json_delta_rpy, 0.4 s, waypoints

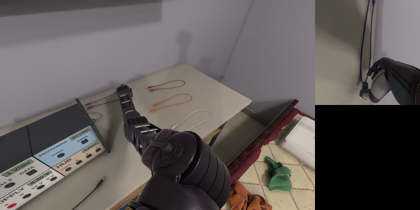R 554 -601 813, -7 -70 -71, 99 -10 0, 9, tips 14 24 91, 15 55 91, 5 37 62, -8 34 56, -18 33 50. Base. Head -65 44. Camera 86 -77 1368, 30 -65 -70, -91 -42 0

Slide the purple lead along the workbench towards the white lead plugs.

{"arm": {"position": {"x": 0.1, "y": 0.7, "z": -12.9}, "thumb": {"thumb_x": 0.3, "thumb_y": -0.1, "thumb_z": -0.3}, "index": {"index_x": 0.0, "index_y": 0.0, "index_z": -0.1}, "middle": {"middle_x": -0.8, "middle_y": 0.0, "middle_z": 0.3}, "ring": {"ring_x": -0.1, "ring_y": 0.0, "ring_z": 0.0}, "little": {"little_x": 0.2, "little_y": 0.0, "little_z": 0.0}}, "base": {"forward": 0.0, "left": -0.2, "turn_left": 0.0}}
